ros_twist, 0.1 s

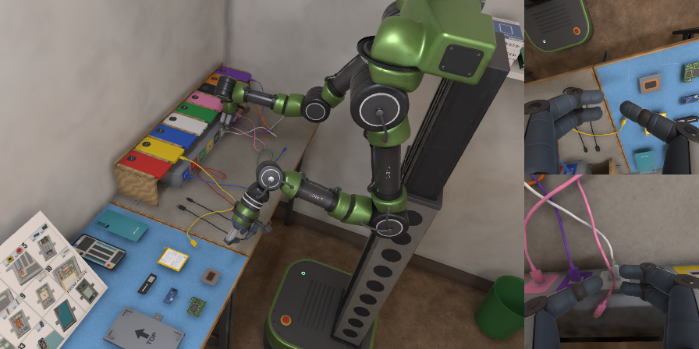R 628 -237 68, 6 -3 -100, 0 100 -3, 18, tips 0 -18 130, 12 17 130, -12 17 130. L 328 331 122, 8 1 -100, 34 94 3, 18, tips 0 18 129, 12 -17 131, -12 -17 131. Base. Camera 83 1015 1063, 21 -70 -68, -93 -36 9

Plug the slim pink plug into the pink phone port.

right_twist: {linear: {x: 0.003, y: 0.000, z: -0.006}, angular: {x: 0.00, y: 0.00, z: 0.00}}
right_gripper: {position: 0.018}
right_thumb: {thumb_x: 0.000, thumb_y: 0.000, thumb_z: 0.000}
right_index: {index_x: 0.000, index_y: 0.000, index_z: 0.000}
right_middle: {middle_x: 0.000, middle_y: 0.000, middle_z: 0.000}
left_twist: {linear: {x: 0.000, y: 0.000, z: 0.000}, angular: {x: 0.00, y: 0.00, z: 0.00}}
left_gripper: {position: 0.018}
left_thumb: {thumb_x: 0.000, thumb_y: 0.000, thumb_z: 0.000}
left_index: {index_x: 0.000, index_y: 0.000, index_z: 0.000}
left_middle: {middle_x: 0.000, middle_y: 0.000, middle_z: 0.000}
cmd_vel: {linear: {x: 0.000, y: 0.000}, angular: {z: 0.00}}
